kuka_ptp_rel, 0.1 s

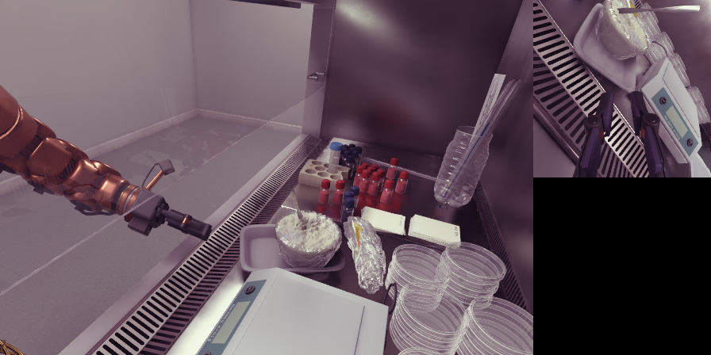R joints -13 6 18 36 36 -27 91, 626 -61 67, 82 -48 -32, -9 -66 75, 21. Torso joints 415. Camera 559 -549 439, 33 82 -46, 93 -35 4

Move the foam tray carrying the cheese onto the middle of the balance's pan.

PTP_REL {A1 1.05, A2 0.28, A3 -2.24, A4 -0.08, A5 -0.68, A6 0.98, A7 -0.27}
SET_torso({t1 -1.1})
